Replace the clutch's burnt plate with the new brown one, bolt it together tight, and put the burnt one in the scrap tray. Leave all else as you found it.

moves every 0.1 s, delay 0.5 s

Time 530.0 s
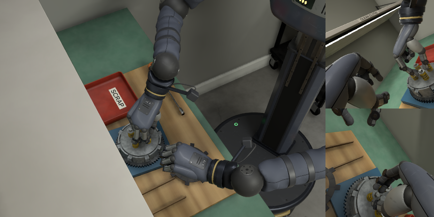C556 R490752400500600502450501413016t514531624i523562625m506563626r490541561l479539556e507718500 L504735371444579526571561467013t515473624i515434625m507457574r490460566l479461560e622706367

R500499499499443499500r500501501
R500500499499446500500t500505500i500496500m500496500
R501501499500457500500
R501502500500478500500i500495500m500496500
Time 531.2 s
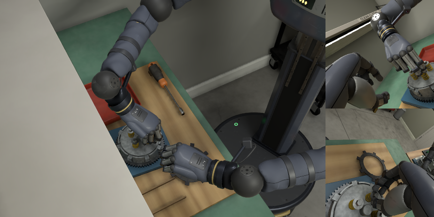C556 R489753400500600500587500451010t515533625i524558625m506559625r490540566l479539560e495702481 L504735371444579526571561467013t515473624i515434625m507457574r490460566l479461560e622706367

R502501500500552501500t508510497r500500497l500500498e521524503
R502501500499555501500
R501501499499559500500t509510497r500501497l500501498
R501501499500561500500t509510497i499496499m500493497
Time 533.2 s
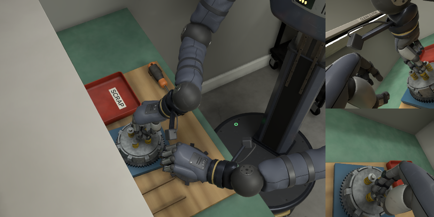C556 R489752401500600500402500522000t507542621i524556624m506558625r490542556l478542551e526726472 L504735371444579526572561467013t515473624i515434625m507457574r490460566l479461560e622706367

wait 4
Rm500495497r500501500
Rt508504499i499498499m500497498r500501501l500500501
R501501497500501500500t507496501i500503500m500502500r500499502
Rt507489503i500507501m500506501r500498505l501497505
Rt507488503i500508501m500507501r500498508l501498505
Rt505490502i500507501m500505501r500499507l500499503
Rt501496500i500503500m500502500l500500502
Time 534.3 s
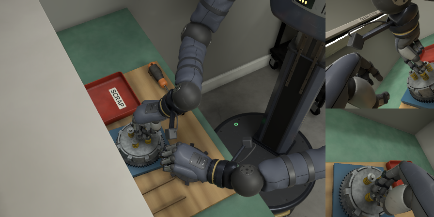C556 R489752401500600500402500522000t508542622i524556624m506557625r490542556l478542551e526726472 L504735371444579526572561467013t515473624i515434625m507457574r490460566l479461560e622706367

Rt500499500i501500500r500500502l500500502
Rt499501500i500499500
R500498501l500500502
R500496500l501500501
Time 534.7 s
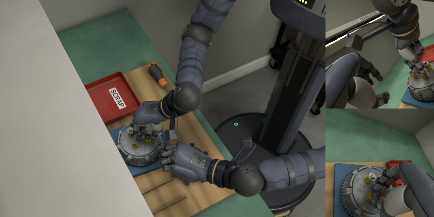C556 R489753400500600500403500523014t515533624i523562625m506562625r490540561l479539556e526726472 L504735371444579526572561467013t515473624i515434625m507457574r490460566l479461560e622706367

R500493501
R500489504500499500500
R501487516500494500500
R503487530500489500500
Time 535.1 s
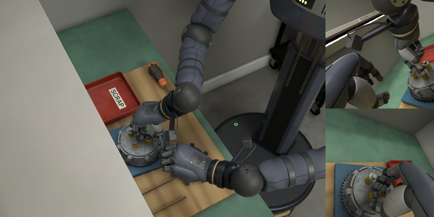C556 R489753400500600500403500523020t516529625i524564625m506564625r490540566l478540558e526726472 L504735371444579526572561467013t515473624i515434625m507457574r490460566l479461560e622706367

R504487542500485500500
R504486548500483500500
R504491551500483500500e490499563
R505499551500485500500e494495567
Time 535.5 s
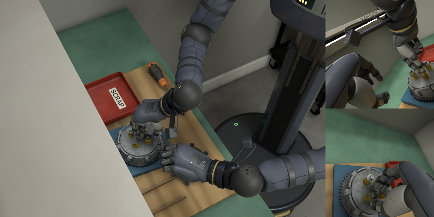C556 R489750401500600500403500522019t515530625i524564625m506564625r490540566l479540559e526726472 L504735371444579526572561467013t515473624i515434625m507457574r490460566l479461560e622706367

R505507551501487500500
R505511551501488500500
R504512551500488500500
R504513551500488499500
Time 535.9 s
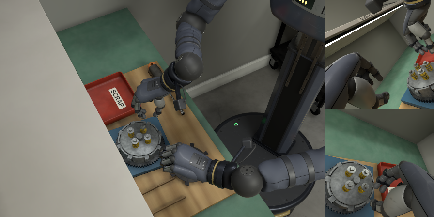C556 R491744417500600500400500503019t515530625i524564625m506564625r490540566l479540559e522728490 L504735371444579526571562467013t515473624i515434625m507457574r490460566l479461560e622706367

R505513550500488499500
R505513550500488500500
R505512547500489500500e511448558
R505511542500490500500e512451546
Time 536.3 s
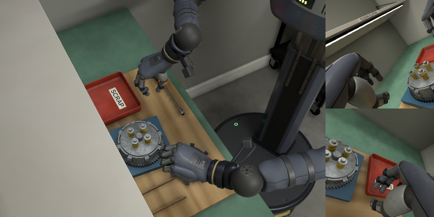C556 R493746439500600500402500482019t515530625i524564625m506564625r490540566l479540559e521724520 L504735371444579526572562467013t515473624i515434625m507457574r490460566l479461560e622706367

R504508531500492500500
R503506522501495500500
R501503512501498500500
hold
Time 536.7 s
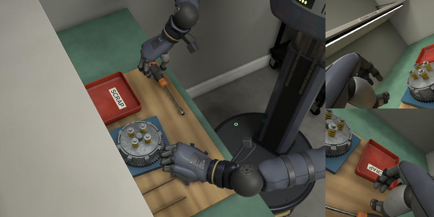C556 R494751460500600500407500464019t515530625i523564625m506564625r490540566l479540559e526708550 L504735371444579526571561467013t515473624i515434625m507457574r490460566l479461560e622706367

hold
hold
Rt500497500i500504501m500501500
Rt499486502i500517503m500510502r500499509l500499502
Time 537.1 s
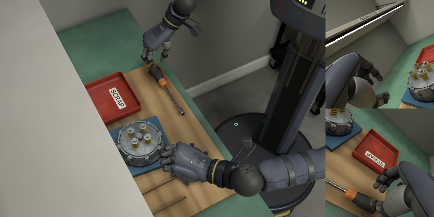C556 R496754474500600500411500454019t515530625i523564625m506564625r490540566l479540559e530692565 L504735371444579526572561467013t515473624i515434625m507457574r490460566l479461560e622706367

Rt500471501i499527502m499525503r499507535l502496519
Rt500465499i498535498m498531502r496539553l498516543
Rt501472496i498525496m498530498r498563543l493552544
Rt500484497m499519497r499551521l491561524
Rr501532501l495545501
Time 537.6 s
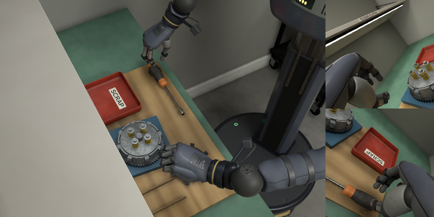C556 R496755475500600500412500453020t515529625i523565626m506564625r490540566l479540559e531692565 L504735371444579526572561467013t515473624i515434625m507457574r490460566l479461560e622706367

Rm500504499r500513498l500518495
Rt500507501i500499500m500498499r500503498l501497501
R500502500t500515501i500490500m500489500r500490499l501491504
R500504500t500515501i500490500m500488500
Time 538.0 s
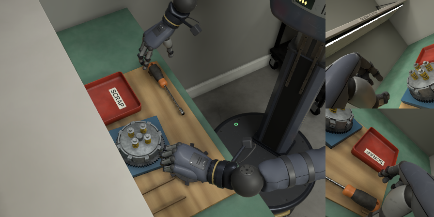C556 R496755475500600500412500453090t515494625i522602626m504596628r487574621l477555604e531692565 L504735371444579526572561467013t515473624i515434625m507457574r490460566l479461560e622706367

R500505500t500513500i500492499m500487500r500488500l500491502
R500505500t500513500i500491499m500488500r500487500l500487501
R500505499t500513500i500489500m500488500r500488500
R500505499t500506500i500488500m500488500r500488500l500498499
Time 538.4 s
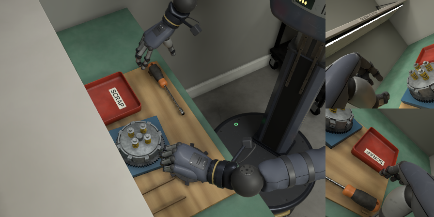C556 R496755475500600500412500453096t515489623i521602625m504605625r488605622l473598606e531692565 L504735371444579526572561467013t515473624i515434625m507457574r490460566l479461560e622706367

R500505500t500503500i500495500m500495500r500495500l500499500
R500505500t500502500i500495500m500495500r500495500l500499500
R500505499t500503500i500496500m500497500
R501505499t500502500i500498500m500499500
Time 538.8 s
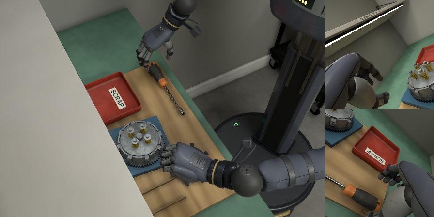C556 R496757475500600500412500453067t515508624i521590625m504589625r488589622l473583610e532693565 L504735371444579526572561467013t515473624i515434625m507457574r490460566l479461560e622706367

R501505500i500498500m500499500
R500505500t500503500i500498500m500499500
R500505500t500501500i500499500
R500505500
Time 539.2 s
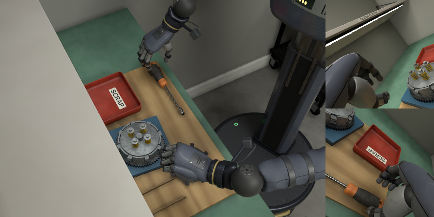C556 R496759475500600500412500453049t515515624i521579625m504579625r488578621l473579609e532694565 L504735371444579526572561467013t515473624i515434625m507457574r490460566l479461560e622706367

R500505499
R500505499500501500500
R500505500
R500505500e500501499
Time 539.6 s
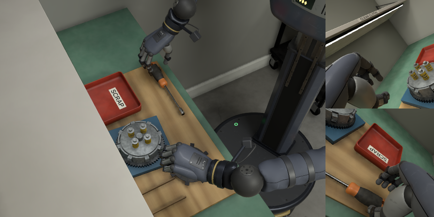C556 R496761474500600500412500453044t515517624i521576625m504577625r488576621l473578609e533696564 L504735371444579526572561467013t515473624i515434625m507457574r490460566l479461560e622706367

R500506500e499500499
R500507499
R500511500
R500515500
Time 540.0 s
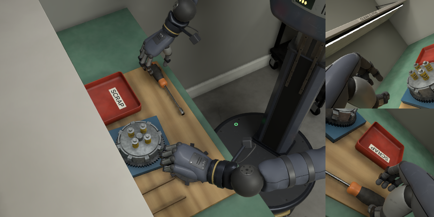C556 R496763474500600500411500454043t515518624i521575625m504576625r488576621l473578609e534697563 L504735371444579526572561467013t515473624i515434625m507457574r490460566l479461560e622706367

R500516500
R499513499
R499508499
hold
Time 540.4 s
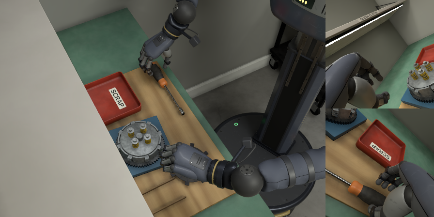C556 R496766474500600500411500454043t515518624i521575625m504576625r488576621l473578609e534698563 L504735371444579526572561467013t515473624i515434625m507457574r490460566l479461560e622706367

hold
hold
Rt500501500i500499500r500496500l500497500
Rt500507499i500496500m500498500
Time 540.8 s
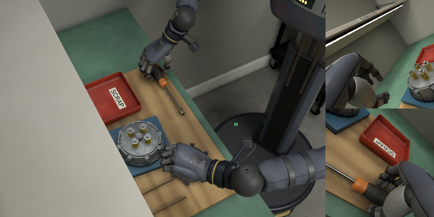C556 R495772474500600500411500454043t515518624i521575625m504576625r488576621l473578609e536701561 L504735371444579526572561467013t515473624i515434625m507457574r490460566l479461560e622706367

Rt500501500i500499500m500499500
Rt500508499i500496500m500497500l500499500
Rt501515497i500492498m500495499
Rt501518496i500490498m500494499r500497500l500496500
Rt500497500i500502500m499500500r499500500l500499500
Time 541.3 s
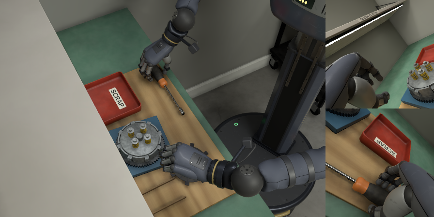C556 R495773474500600500411500454042t515519624i521575625m504576625r488574622l473577609e536702561 L504735371444579526572561467013t515473624i515434625m507457574r490460566l479461560e622706367

Rt500494501i500504501m500502501r500501500l500501500
Rt500503500i500499500m500500501r500495500l500495500
Rt501514498i500493499m500497500
Rt502522494i499489497m500494498
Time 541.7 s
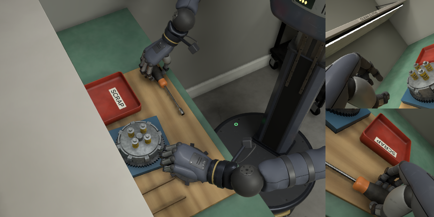C556 R496773474500600500411500454030t515525624i521569625m504571625r488572621l472575609e536702561 L504735371444579526572561467013t515473624i515434625m507457574r490460566l479461560e622706367

Rt501521494i499491498r500497499
Rt501521494i499489498m500495499r500496499l500498500
hold
hold
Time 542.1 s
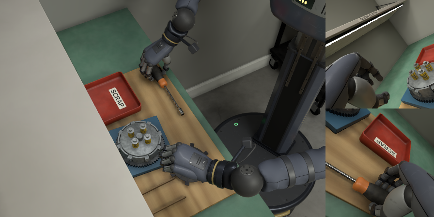C556 R495773474500600500411500454033t515523624i521570625m504572625r488570622l472571609e536702561 L504735371444579526572561467013t515473624i515434625m507457574r490460566l479461560e622706367

hold
hold
hold
R500494501
R500486500
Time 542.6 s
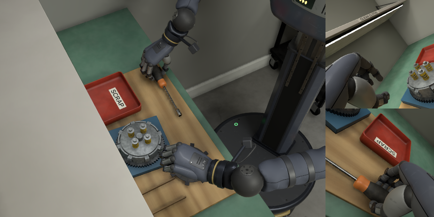C556 R495773474500600500411500454028t516526624i521568625m504569625r487568622l472567609e536702561 L504735371444579526572561467013t515473624i515434625m507457574r490460566l479461560e622706367

R500479499
R500474498e490487505
R499470495500497503500t499520494e488486504
R497469492501494507500e488489501
R493467485502490512500e485493497
R491465478502486516500e481495493
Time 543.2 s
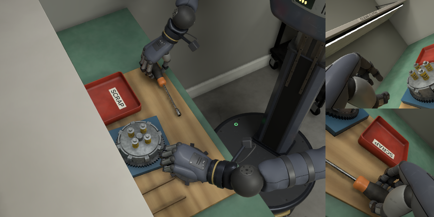C556 R495769474500600500411500454028t516526624i520569626m504569625r487568622l472567609e535701562 L504735371444579526572561467013t515473624i515434625m507457574r490460566l479461560e622706367

R490463475503484519500e478494491
R490463475503484519500
R490466478503485518500
R492471481502487515500
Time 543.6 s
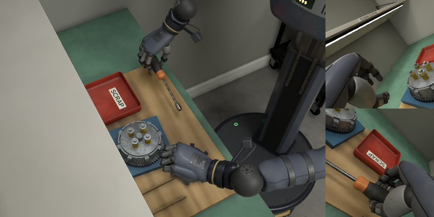C556 R494757471493600501414495449028t516526624i520569626m504569625r487568621l472567609e531696563 L504735371444579526572561467013t515473624i515434625m507457574r490460566l479461560e622706367

R494479486501490511500
R496486490501493507500
R498493495500496504500
hold
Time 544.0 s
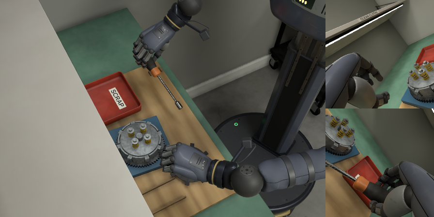C556 R488741461466594501432476431028t516526624i520569626m504569625r487568622l472567609e522693559 L504735371444579526572561467013t515473624i515434625m507457574r490460566l479461560e622706367

hold
hold
R498494495500497503500
R495489489500492508500e491492497
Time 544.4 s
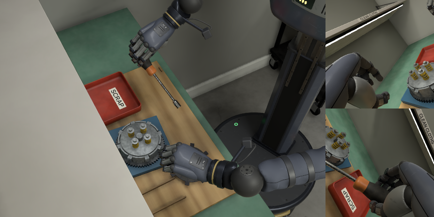C556 R485733456452588498446469422028t516526624i520569626m504569625r487568622l472567609e516690557 L504735371444579526572561467013t515473624i515434625m507457574r490460566l479461560e622706367

R492482483500486513500e488486497
R489478478500482517500t498520494i500488496e486483497
R488475475500480519500e486483496
R487474474499480520500e486483496
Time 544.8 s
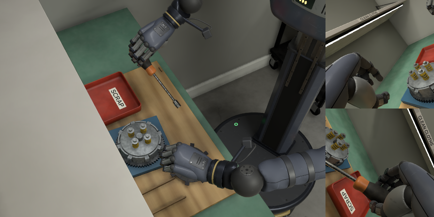C556 R485733455452588497447468421028t516526624i520569626m504569625r487568622l472567609e516690557 L504735371444579526572561467013t515473624i515434625m507457574r490460566l479461560e622706367

R486473474499479520500e488484496
R486474475500479520500t500520494i500490497e490487496
R488475475500479521500e492492495
R490477475499479521500
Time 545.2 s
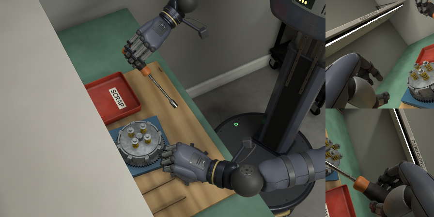C556 R481724447436576485473460412028t515526624i521568625m504569625r487568622l472567609e511685556 L504735371444579526572561467013t515473624i515434625m507457574r490460566l479461560e622706367

R495482476499479519500
R500487478499479518500
R504492482498477517500
R505496487497475515500
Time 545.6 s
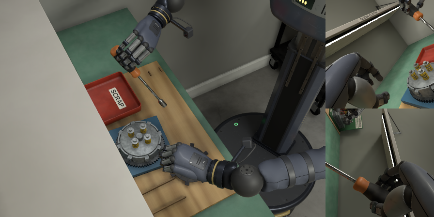C556 R474712435424555464513458410028t514526624i521568625m504569625r487569622l472567609e506678554 L504735371444579526572561467013t515473624i515434625m507457574r490460566l479461560e622706367

R507499489497474513500
R509500489497474513500
R511500487497474513500
R511501487497474513500
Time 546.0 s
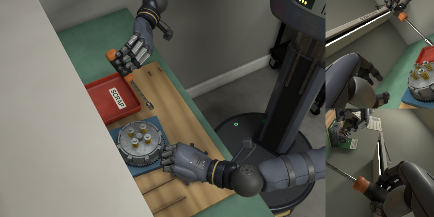C556 R473704424427532440551467421028t514526624i521568625m504569625r487569622l472567609e505682551 L504735371444579526572561467013t515473624i515434625m507457574r490460566l479461560e622706367

R512503487497473513500
R513503487498474513500
R512502489498478511500
R510501491498483509500t501520494m500497499
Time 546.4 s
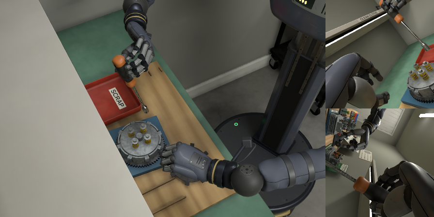C556 R477703419449516415582478447028t514526624i521568625m504569625r487569622l472567609e513703544 L504735371444579526572561467013t515473624i515434625m507457574r490460566l479461560e622706367

R506501495499490505500
hold
hold
hold
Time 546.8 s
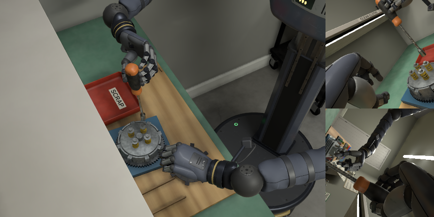C556 R483704412482506402598494482028t514526624i521568625m504569625r487569622l472567609e508709531 L504735371444579526572561467013t515473624i515434625m507457574r490460566l479461560e622706367

R500502501501500500500
R500505500
R500506500500500501500
R501506500
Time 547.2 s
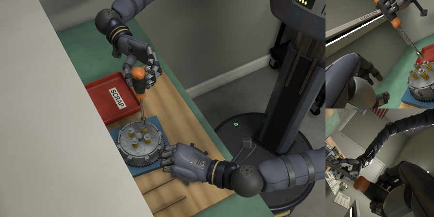C556 R485705410494503400600500494028t515526624i521568625m504569625r487569622l472567609e505709525 L504735371444579526572561467013t515473624i515434625m507457574r490460566l479461560e622706367

R501504501500500501500
hold
hold
R500499500
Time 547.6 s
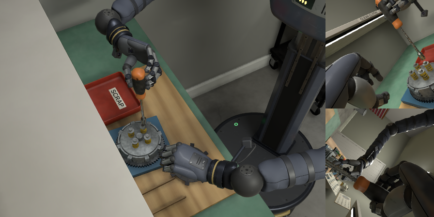C556 R485706410494504400600500494028t515526624i521568625m504569625r487569622l472567609e505709525 L504735371444579526572561467013t515473624i515434625m507457574r490460566l479461560e622706367

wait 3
R500500500499500500500
R500501499
R500502499
R501502500
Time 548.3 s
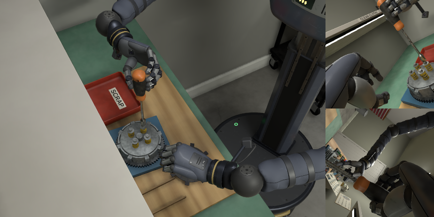C556 R485707411494504400600501494028t515526624i521568625m504569625r487569622l472567609e505709525 L504735371444579526572561467013t515473624i515434625m507457574r490460566l479461560e622706367

hold
R501501500
R500502500
R500503500
R500503500
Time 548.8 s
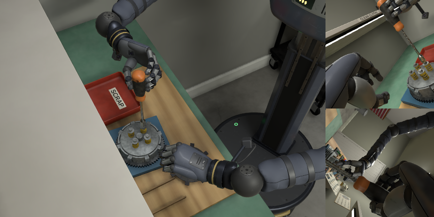C556 R485708410494503400600501494028t515526624i521568625m504569625r487569622l472567609e505710524 L504735371444579526572561467013t515473624i515434625m507457574r490460566l479461560e622706367

hold
hold
R498503500501494500500
R497503500500488500500
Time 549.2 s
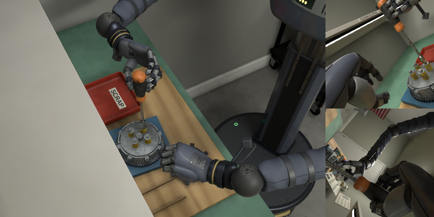C556 R485708410494503400600501494028t515526624i521568625m504569625r487569622l472567609e506710524 L504735371444579526572561467013t515473624i515434625m507457574r490460566l479461560e622706367

R497503500500486500500
R497502499501487500500
R499502500501491500500
hold
hold
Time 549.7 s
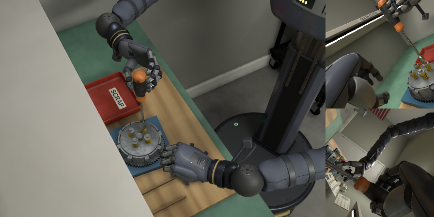C556 R485708411497503400600501497028t514526624i521568625m504569625r487569622l472567609e505710523 L504735371444579526571562467013t515473624i515434625m507457574r490460566l479461560e622706367

Rt502520494r501495499
R500502500500502500500
R501502499501508500500
R502502500501515500500
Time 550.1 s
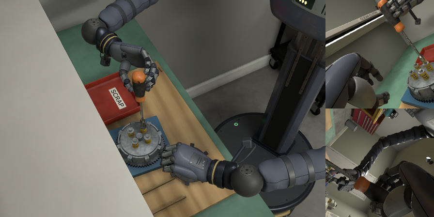C556 R485709410515503401599501515028t514526624i521568625m504569625r487569622l472567609e501708515 L504735371444579526572561467013t515473624i515434625m507457574r490460566l479461560e622706367

R504502501500518500500
R504502502500519500500
R503503501501519500500
R503503500501518500500
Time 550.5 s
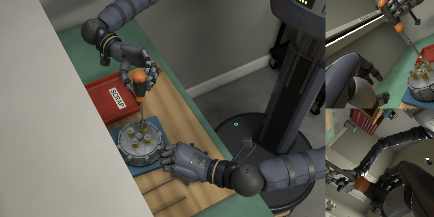C556 R485709411514502401599501515028t514526624i521568625m504569625r487569622l472567609e501708515 L504735371444579526572561467013t515473624i515434625m507457574r490460566l479461560e622706367

R502502500500512500500
hold
hold
hold
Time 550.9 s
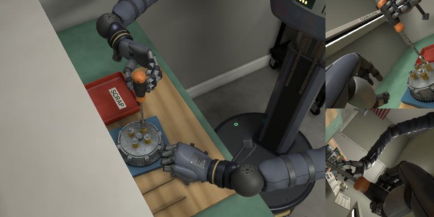C556 R485709411491503400600501491028t514526624i521568625m504569625r487569622l472567609e506710526 L504735371444579526571562467013t515473624i515434625m507457574r490460566l479461560e622706367

R501503499501506500500
R502503499501512500500t503520494
R503503500500514500500
R503502500500513500500
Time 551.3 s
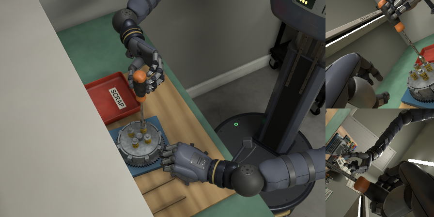C556 R486709411474503404597502474028t514526624i521568625m504569625r487569622l472567609e510710532 L504735371444579526571562467013t515473624i515434625m507457574r490460566l479461560e622706367

R501502500500509500500
hold
hold
hold
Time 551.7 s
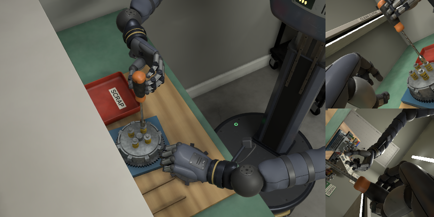C556 R485709410466503406594502466028t514526624i521568625m504569625r487569622l472567609e512710534 L504735371444579526572561467013t515473624i515434625m507457574r490460566l479461560e622706367

R502503499501506499500
R502503499501512499500
R503503499501514500500
R503502499500513500500
